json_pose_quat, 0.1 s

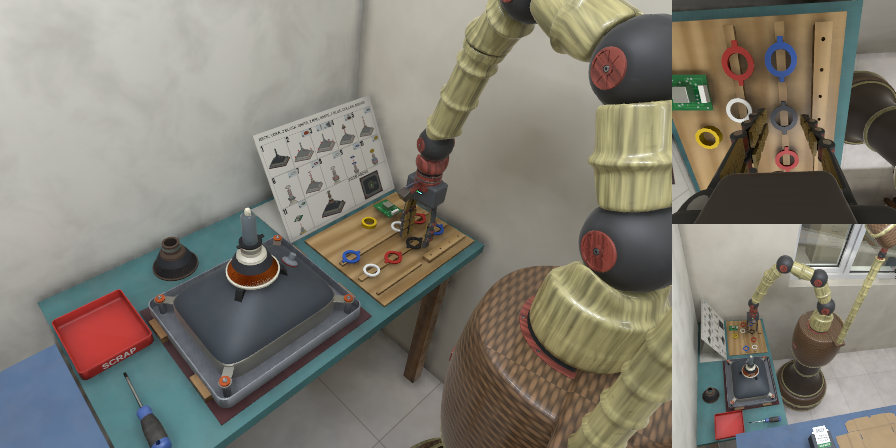R 457 -290 40, 0 0 -100, -98 18 0, 53. Base. Camera 81 609 834, 45 -63 -63, -79 -61 5
{"arm": {"position": [0.457, -0.290, 0.040], "rotation": [0.000, -0.640, 0.768, 0.000], "gripper": 0.053}, "base": [0.000, 0.000, 0.000]}

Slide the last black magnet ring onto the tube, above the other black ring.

{"arm": {"position": [0.457, -0.290, 0.029], "rotation": [0.001, -0.640, 0.768, -0.001]}}
